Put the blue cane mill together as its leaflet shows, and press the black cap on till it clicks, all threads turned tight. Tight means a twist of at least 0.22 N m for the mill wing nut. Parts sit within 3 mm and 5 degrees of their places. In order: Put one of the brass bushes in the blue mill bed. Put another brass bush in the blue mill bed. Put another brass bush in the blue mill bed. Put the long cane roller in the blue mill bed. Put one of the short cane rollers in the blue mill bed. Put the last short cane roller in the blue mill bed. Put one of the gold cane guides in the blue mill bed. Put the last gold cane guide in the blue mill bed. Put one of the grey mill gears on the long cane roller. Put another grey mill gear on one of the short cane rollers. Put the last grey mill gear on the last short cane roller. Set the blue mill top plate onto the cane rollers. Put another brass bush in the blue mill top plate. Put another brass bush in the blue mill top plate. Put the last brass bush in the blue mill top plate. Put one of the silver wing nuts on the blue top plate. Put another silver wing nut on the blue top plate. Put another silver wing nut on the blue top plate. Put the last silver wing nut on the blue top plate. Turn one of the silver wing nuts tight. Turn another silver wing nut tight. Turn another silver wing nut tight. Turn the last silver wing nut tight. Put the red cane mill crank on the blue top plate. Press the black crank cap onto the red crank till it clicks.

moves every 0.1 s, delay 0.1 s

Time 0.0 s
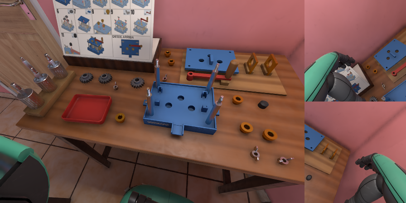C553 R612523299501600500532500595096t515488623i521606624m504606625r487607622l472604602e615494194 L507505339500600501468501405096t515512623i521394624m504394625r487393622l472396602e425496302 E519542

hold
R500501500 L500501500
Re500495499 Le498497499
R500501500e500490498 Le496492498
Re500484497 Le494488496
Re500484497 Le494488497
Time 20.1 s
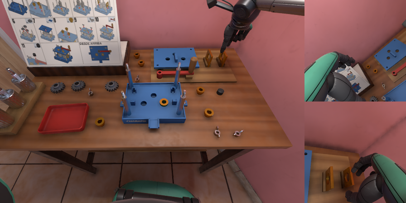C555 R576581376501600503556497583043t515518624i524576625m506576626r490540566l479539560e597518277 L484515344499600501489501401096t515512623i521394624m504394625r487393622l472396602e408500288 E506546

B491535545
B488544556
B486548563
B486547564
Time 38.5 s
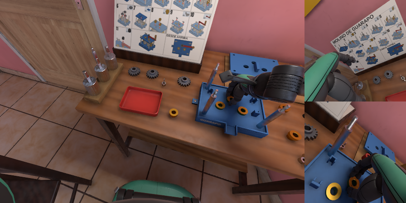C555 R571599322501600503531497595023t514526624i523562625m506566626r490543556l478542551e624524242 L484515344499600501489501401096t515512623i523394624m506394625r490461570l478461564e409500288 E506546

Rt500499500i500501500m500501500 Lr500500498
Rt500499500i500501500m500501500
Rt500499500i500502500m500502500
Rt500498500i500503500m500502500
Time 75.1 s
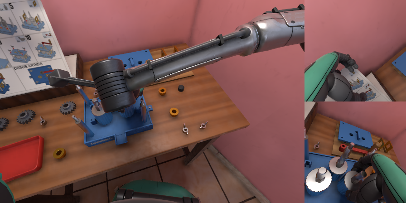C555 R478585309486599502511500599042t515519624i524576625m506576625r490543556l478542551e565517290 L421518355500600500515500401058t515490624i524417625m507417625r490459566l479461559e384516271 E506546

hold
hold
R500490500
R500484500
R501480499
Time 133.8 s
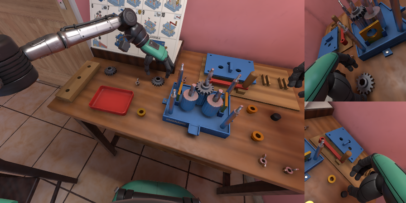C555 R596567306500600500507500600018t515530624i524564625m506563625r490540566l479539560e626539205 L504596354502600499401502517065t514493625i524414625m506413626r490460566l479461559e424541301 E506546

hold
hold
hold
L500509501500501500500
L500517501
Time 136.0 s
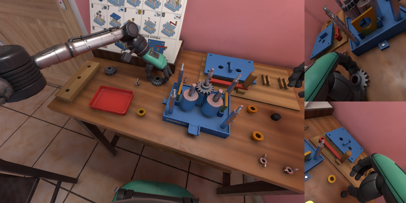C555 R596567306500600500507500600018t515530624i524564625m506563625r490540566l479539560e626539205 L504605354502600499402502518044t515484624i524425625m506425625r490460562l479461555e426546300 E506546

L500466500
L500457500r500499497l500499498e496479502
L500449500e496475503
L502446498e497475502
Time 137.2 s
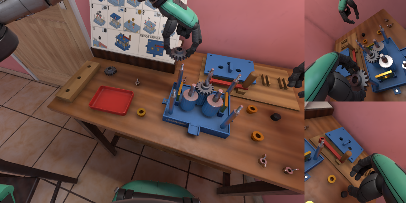C555 R596567306500600500507500600018t515530624i524564625m506563625r490540566l479539560e626539205 L521558337502600500401502514044t515485624i524426625m507425626r490458556l478458551e425524302 E506546

L537485462500498500500e516487502
L537488462499497499500e518487502
L538494461500497499500e521489502
L536503462500497500500e522492502
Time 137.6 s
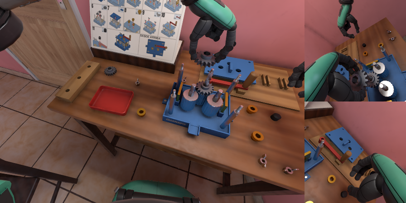C555 R596567306500600500507500600018t515530624i524564625m506563625r490540566l479539560e626539205 L535553323502600500401502510044t515485624i524426625m507425626r490458556l478458551e432518303 E506546

L529515469500498500500e519498502
L520527479e512505502
L509531490500499499500e505509502
L502527497e499508501
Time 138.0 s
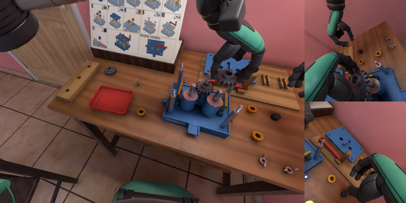C555 R596567306500600500507500600018t515530624i524564625m506563625r490540566l479539560e626539205 L547560310501600500400501507044t515485624i524426625m507425626r490458556l478458551e439517304 E506546

L499516500e499506501
hold
hold
hold
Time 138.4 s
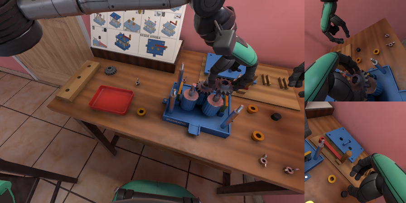C555 R596567306500600500507500600018t515530624i524564625m506563625r490540566l479539560e626539205 L547566309502600500400502507044t515485624i524426625m507425626r490458556l478458551e439519304 E506546

hold
hold
L500503499
L501508499
L501512499
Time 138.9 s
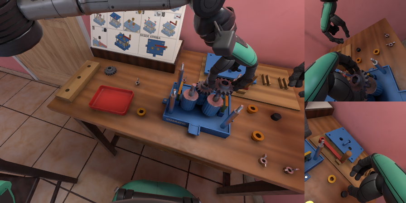C555 R596567306500600500507500600018t515530624i524564625m506563625r490540566l479539560e626539205 L548567309502600500400502507044t515485624i524426625m507425626r490458556l478458551e439519304 E506546

L500514500500501500500
L500518500
L500522500
L500521499
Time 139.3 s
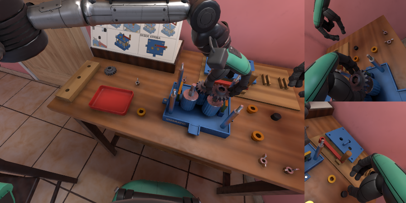C555 R596567306500600500507500600018t515530624i524564625m506563625r490540566l479539560e626539205 L548572310502600500400502507044t515485624i524426625m507425626r490458556l478458551e440523304 E506546

L499517499
L500509499
L500503500
hold
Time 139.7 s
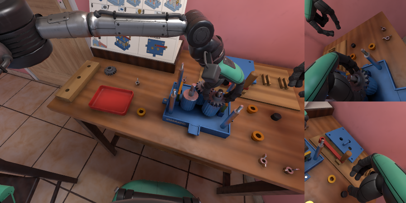C555 R596567306500600500507500600018t515530624i524564625m506563625r490540566l479539560e626539205 L548580309502600500400502508044t515485624i524426625m507425626r490458556l478458551e440526304 E506546

hold
Lt500486498i499506499m500507498r500499500
Lt500495500i500502500m500502500
Lt500501500i500499500m500499500r500501500
Lt500501500i500499500m500499500r500501500
Lt500501500i500498500m500498500
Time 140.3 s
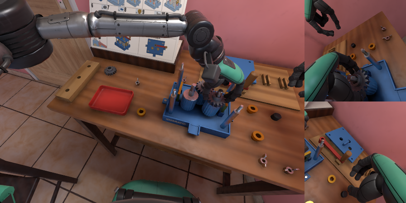C555 R596567306500600500507500600018t515530624i524564625m506563625r490540566l479539560e626539205 L548580309502600500400502508046t515486625i524425626m507425626r490458556l478458551e440526304 E506546

L499500499t500502500i500497500m500498500
Lt500505500i500493500m500493500r500500501l500501501
Lt500504500r500501502l500500503
L500500500t500501500m500496500r500501506l500502505
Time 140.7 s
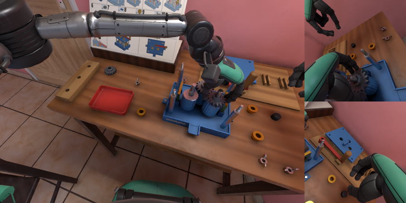C555 R596567306500600500507500600018t515530624i524564625m506563625r490540566l479539560e626539205 L548580309502600500400502507053t515489625i524421626m507421626r490459557l478458552e440526304 E506546

Lr500501504l500501503
L500498500t500501500i500497500m500498500r500500503l501502504
L500488500t500503500i500497500m500497500r500500502e500490499
L500476500i500497500r500500502l501501503e500486499
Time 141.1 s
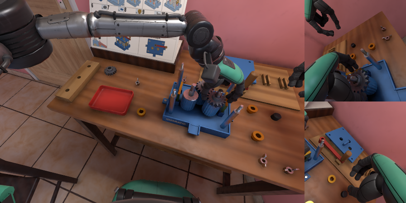C555 R596567306500600500507500600018t515530624i524564625m506563625r490540566l479539560e626539205 L548580309502600500400502508059t515490625i524416626m507416626r490460562l478460556e440526304 E506546

L500462500r500500502e499481498
L498456501500499500500r500500502
L488454507500495500500r500500502
L476463514499490501500
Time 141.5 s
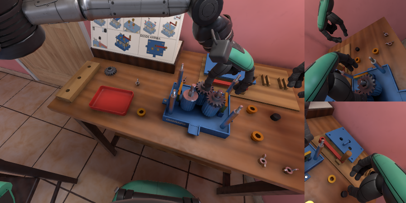C555 R596567306500600500507500600018t515530624i524564625m506563625r490540566l479539560e626539205 L548567310503600500400503507064t515493625i524414626m507414626r490460564l479461559e439520304 E506546

L463477523499485501500
L455490528500483500500e459493490
L450500530500482500500e455496487
L450503530500483500500e460498486
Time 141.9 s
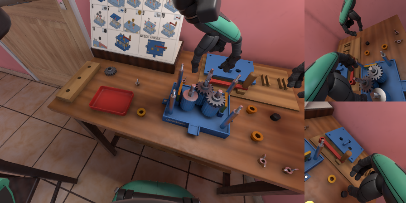C555 R596567306500600500507500600018t515530624i524564625m506563625r490540566l479539560e626539205 L537557316502600500400502492064t515493625i524414626m507414626r490460566l479461559e427515301 E506546

L450506530500483501500
L451508530500484501500
L451511530500484501500
L451512530500485501500
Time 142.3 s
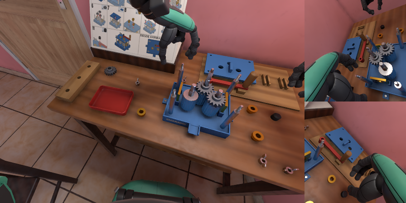C555 R596567306500600500507500600018t515530624i524564625m506563625r490540566l479539560e626539205 L514558330502600501406502465064t515493625i524414626m507414626r490460566l479461559e411516295 E506546

L451513530500485500500e474505483
L451515530500485500500
L452515529500485501500
L452518529500485501500
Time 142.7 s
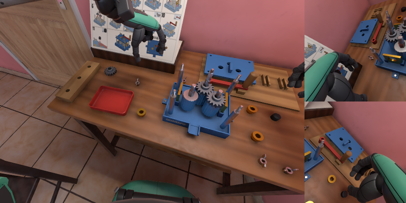C555 R596567306500600500507500600018t515530624i524564625m506563625r490540566l479539560e626539205 L494564343503600501416503446064t515493625i524414626m507414626r490460566l479461559e399519288 E506546

L453519529500485501500
L453520529500485500500e487505488
L454522528500485500500
L454523527501484501500
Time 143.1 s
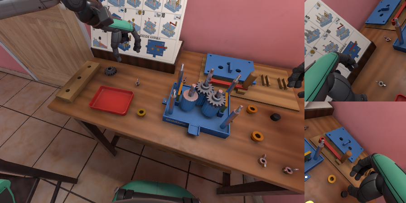C555 R596567306500600500507500600018t515530624i524564625m506563625r490540566l479539560e626539205 L477571353502600501428502431064t515493625i524414626m507414626r490460566l479461559e393523283 E506546

L456527526500484501500
L458529525501484500500
L463534522500485500500
L469536518500487501500
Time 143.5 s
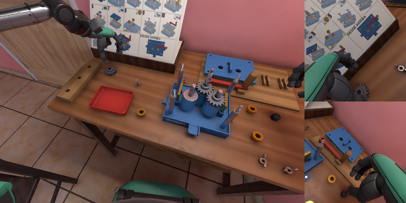C555 R596567306500600500507500600018t515530624i524564625m506563625r490540566l479539560e626539205 L457582366502600501447502415064t515493625i524414626m507414626r490460566l479461559e390526280 E506546

L481534512501491501500
L490528506e503505504
L497517502
hold
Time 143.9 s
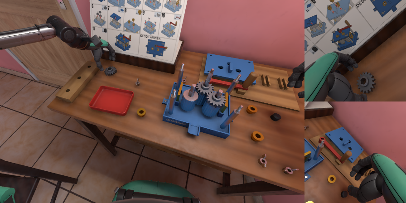C555 R596567306500600500507500600018t515530624i524564625m506563625r490540566l479539560e626539205 L448596371501600501459502409064t515493625i524414626m507414626r490460566l479461559e390530280 E506546

L500499500500500500500
hold
L500499500
L501501500
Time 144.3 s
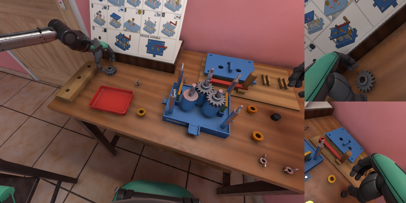C555 R596567306500600500507500600018t515530624i524564625m506563625r490540566l479539560e626539205 L447597371501600502459502409064t515493625i524414626m507414626r490460566l479461559e390530281 E506546

L503508500500501500500
L504515500
L503517499500501500500
L501514499t500498500i500502500m500503500
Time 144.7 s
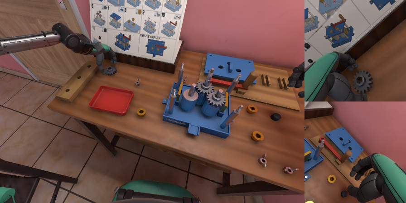C555 R596567306500600500507500600018t515530624i524564625m506563625r490540566l479539560e626539205 L448600372501600502458502409064t515493625i524414626m507414626r490460566l479461559e391531282 E506546

L500509500t500495500i500504500m500505500
L500506500i500504500m500505500
Lt500496500i500504500m500506500
Lt500496500i500505500m500506500
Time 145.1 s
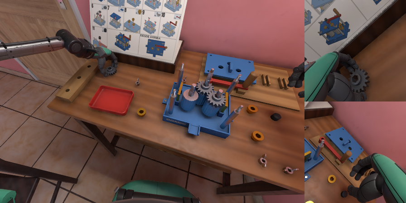C555 R596567306500600500507500600018t515530624i524564625m506563625r490540566l479539560e626539205 L448605371501600502458502409057t515489625i524417626m507418626r490460566l479461559e392532282 E506546

Lt500496500i500505500m500506499
Lt500496500i500505500m500500499
Lt500501500i500506500
Li500506500
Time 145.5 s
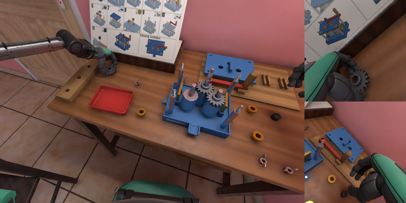C555 R596567306500600500507500600018t515530624i524564625m506563625r490540566l479539560e626539205 L448605371501600502458502409048t515486625i524423626m507423626r490460566l479461559e392532282 E506546

Lt500496500i499502500m500503500
Lt501487498i499503499m500506499r500499498l500499498
Lt501480497i499506498m499509498r500500497l501500497
Li499508498r500500497l501500497
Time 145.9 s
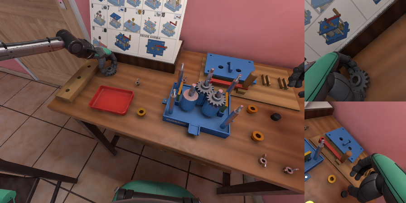C555 R596567306500600500507500600018t515530624i524564625m506563625r490540566l479539560e626539205 L448605371501600502458502409046t515485625i524425626m507424625r490460565l479461559e392532282 E506546

L500498500t501482497i499510498m500509498r500500497l501500497
L501489499r500500497
L503479498r500500497l500500498
L509469494500499500500r500500497l500500498
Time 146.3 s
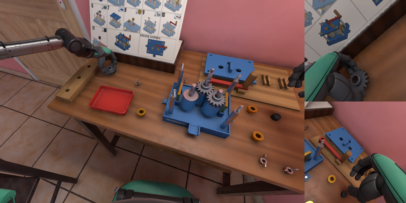C555 R596567306500600500507500600018t515530624i524564625m506563625r490540566l479539560e626539205 L449603371501600502458502409045t515484624i524425625m506424625r490460561l479461555e392532282 E506546

L516463489500497500500
L524460484500495500500r500499498l500499498
L531462479500494500500e501485500
L535466476500493500500e505484504
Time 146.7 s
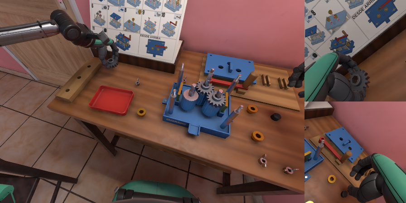C555 R596567306500600500507500600018t515530624i524564625m506563625r490540566l479539560e626539205 L456588366501600502463502407045t515484624i524425625m506424625r490459558l479460552e390528280 E506546

L538469474500493500500r499499499l500499499
L540474473499493500500
L541474473499494500500
L542477472499494500500r500499499l500499499
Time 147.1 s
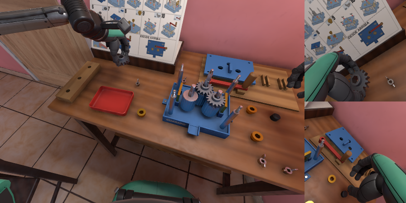C555 R596568306500600500507500600018t515530624i524564625m506563625r490540566l479539560e626539205 L471577356501600502472502404044t515484624i524425625m506424625r490458557l478459551e393523283 E506546

L542478471500493500500e522486517
L542480471500493500500e526483518
L543481471499494500500e531483519
L544483470499494500500e534485519
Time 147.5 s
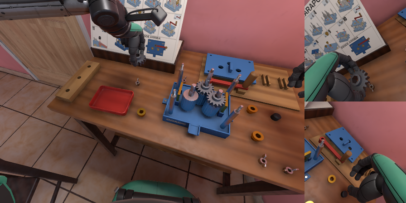C555 R596567306500600500507500600018t515530624i524564625m506563625r490540566l479539560e626539205 L486569345501600503480503402044t515484624i524425625m506424625r490458556l478458551e401517289 E506546

L544484470500493500500e539486519
L544487469500493501500e542486518
L544488469499493501500e546487516
L545491469499493500500e549488514
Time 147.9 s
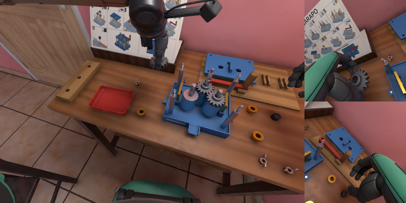C555 R596567306500600500507500600018t515530624i524564625m506563625r490540566l479539560e626539205 L506562332500600502491502400044t515484624i524425625m506424625r490458556l478458550e416511296 E506546

L544494470500492500500e551489510
L541500471500492500500e550494507
L537505474500493500500e547497504
L526513481500495500500e535501503
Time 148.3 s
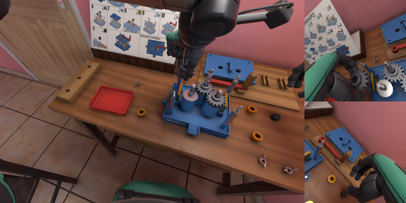C555 R596567306500600500507500600018t515530624i524564625m506563625r490540566l479539560e626539205 L522561321500600502501502400044t515484624i524425625m506424625r490458556l478458550e437507301 E506546

L515516489500497500500
L506511496
hold
L499500500
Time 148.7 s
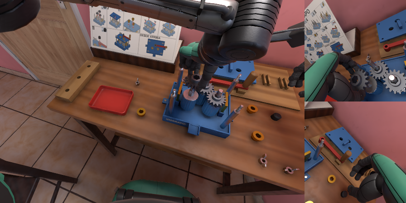C555 R596567306500600500507500600018t515530624i524564625m506563625r490540566l479539560e626539205 L529566315500600502506502400044t515484624i524425625m506424625r490458556l478458550e447508301 E506546

hold
L500500500
L501503500500501500500
L501508500500502501500
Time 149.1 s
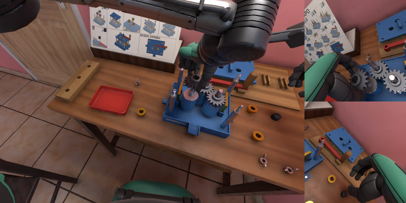C555 R596567306500600500507500600018t515530624i524564625m506563625r490540566l479539560e626539205 L529566316500600502506502400044t515484624i524425625m506424625r490458556l478458550e447508302 E506546

L501511500
L500513500
L500518500
L500522500
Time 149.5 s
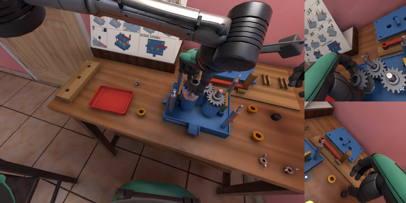C555 R596567306500600500507500600018t515530624i524564625m506563625r490540566l479539560e626539205 L530571316499600502504502400044t515484624i524425625m506424625r490458556l478458550e448510302 E506546

L500521500
L500516500
L500509499
hold
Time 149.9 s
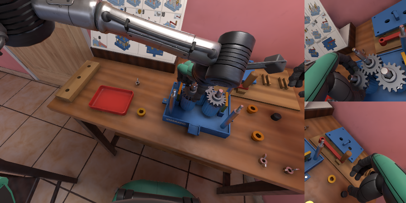C555 R596567306500600500507500600018t515530624i524564625m506563625r490540566l479539560e626539205 L530579316499600502504502400044t515484624i524425625m506424625r490458556l478458550e449515303 E506546

hold
hold
Lt500491499i500505500m500504499
Lt500501500i500501500m500501500
Li500499500m500499500
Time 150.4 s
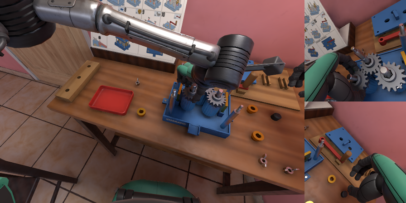C555 R596567306500600500507500600018t515530624i524564625m506563625r490540566l479539560e626539205 L530580316499600502504502400045t515484624i524425625m506424625r490458556l478458550e449515303 E506546

Lt500501500i500498500m500498500
Lt500501500i500498500m500498500
Lt500502500i500497500m500497500
Lt500504500i500495500m500496500r500500503l500501503
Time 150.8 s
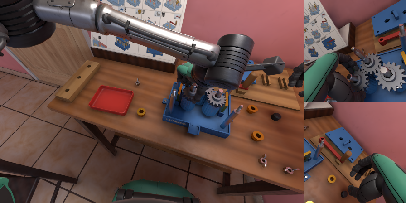C555 R596567306500600500507500600018t515530624i524564625m506563625r490540566l479539560e626539205 L530580316499600502504502400050t515486624i524422625m506421625r490458556l478458550e449515303 E506546

Lt500503500r500501504
Lr500503504l501502506
Lm500499500r500501505l500501503
L500495500l501502503
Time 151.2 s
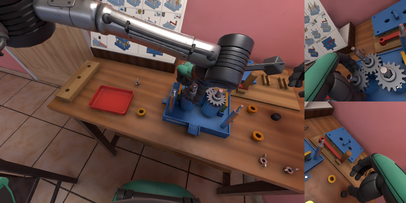C555 R596567306500600500507500600018t515530624i524564625m506563625r490540566l479539560e626539205 L530580316499600502504502400057t515489624i524418625m506418625r490460560l478460555e449515303 E506546

L500484500r500499503l501501503e499491498
L497472500r500500502e494485497
L494463501500501500500r500500502e488482496
R499498504500504500500 L482465504500503500500l500500501e475485496
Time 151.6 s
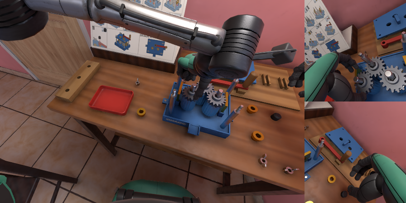C555 R596567306500600500507500600018t515530624i524564625m506563625r490540566l479539560e626538205 L529572316499600502504502400057t515490624i524418625m507418625r490459565l479461559e448511302 E506546

R498494511500510501500 L467470509500505500500r500500501e458488495
R496495517500516501500 L453483511499507500500e445496492
R495493521500518501500 L447490513499507500500e438501488
R496495523500519500500 L446496513499507500500e439505483
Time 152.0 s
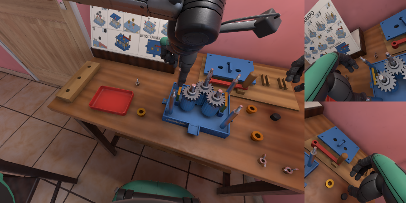C555 R595566311499600500523500597018t515530624i524564625m506563625r490540566l479539560e627535210 L515562319499600502496502400057t515490624i524418625m507418625r490459566l479461559e432508300 E506546

R496495524500519500500 L446499512499506500500e440508478
R496496524500519501500 L447503512499506500500e441513474
R496495525501518501500 L447504513500506500500e446515470
R495495525501518500500 L447505513500507500500e448515464
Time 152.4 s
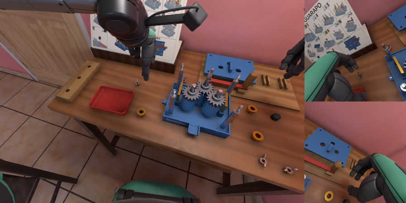C555 R594564321498600501548501588018t515530624i524564625m506563625r490540566l479539560e628524223 L493562324500600501487501401057t515490624i524418625m507418625r490459566l479461559e407511292 E506546

R495495524501519500500 L446505512500507500500
R495495523501519501500 L448506511499506500500
R496495523500519501500 L452507511499506500500
R497495521500518501500 L458505510500506500500
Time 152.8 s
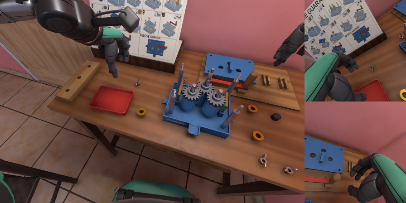C555 R592562331497600502569500572018t515530624i524564625m506563625r490540566l479539560e624514237 L472565329500600500478500402057t515490624i524418625m507418625r490459566l479461559e388518276 E506546

R497494519501517500500 L466504508500505500500
R497494514501513500500 L477502505500503500500
hold
R500499501500502500500
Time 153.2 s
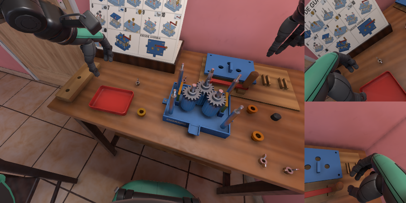C555 R591559338498600503583500556018t515530624i524564625m506563625r490540566l479539560e618509249 L460566332500600500472500404057t515490624i524418625m507418625r490459566l479461559e380523264 E506546

hold
hold
hold
hold
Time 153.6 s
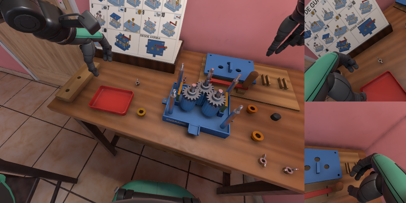C555 R591560338497600503583500555018t515530624i524564625m506563625r490540566l479539560e618508250 L460566332500600500472500404057t515490624i524418625m507418625r490459566l479461559e379523264 E506546

Rt500496502i499506502m500497498
Rt500483503i498520503m499486485
Rt501471502i495532501m499480467
Rt501466498i496533497m500487461
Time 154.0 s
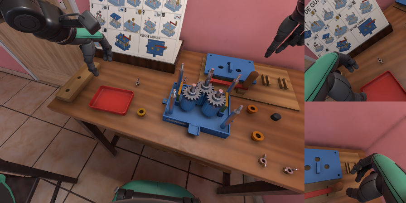C555 R591560338498600503583500555031t514519627i522578628m505552615r490540566l479539560e618508250 L460566332500600500472500404057t515490624i524418625m507418625r490459566l479461559e379523264 E506546

Rt500474496i494521496m501496468
hold
Rt500494498m501500492
Ri499502499
